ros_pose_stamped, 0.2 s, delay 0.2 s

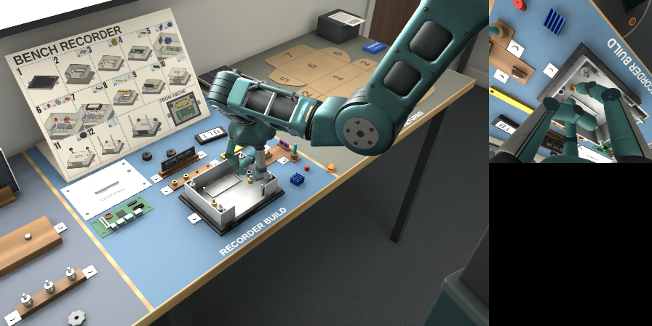R 415 122 846, -2 -2 -100, -44 90 0, 29, tips 0 29 108, 17 10 153, -17 10 152. Base. Camera -226 462 1486, 68 -34 -65, -44 -90 1
pose: {position: {x: 0.4150, y: 0.1215, z: 0.8459}, orientation: {x: 0.224, y: -0.974, z: 0.005, w: 0.013}}
gripper: {position: 0.0287}
thumb: {thumb_x: 0.0000, thumb_y: 0.0291, thumb_z: 0.1083}
index: {index_x: 0.0167, index_y: 0.0096, index_z: 0.1530}
middle: {middle_x: -0.0169, middle_y: 0.0097, middle_z: 0.1525}
base: {forward: 0.0000, left: 0.0000, turn_left: 0.000}

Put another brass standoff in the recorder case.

pose: {position: {x: 0.4149, y: 0.1216, z: 0.8672}, orientation: {x: 0.225, y: -0.974, z: 0.005, w: 0.014}}
gripper: {position: 0.0288}
thumb: {thumb_x: 0.0000, thumb_y: 0.0292, thumb_z: 0.1082}
index: {index_x: 0.0161, index_y: 0.0092, index_z: 0.1530}
middle: {middle_x: -0.0171, middle_y: 0.0097, middle_z: 0.1524}
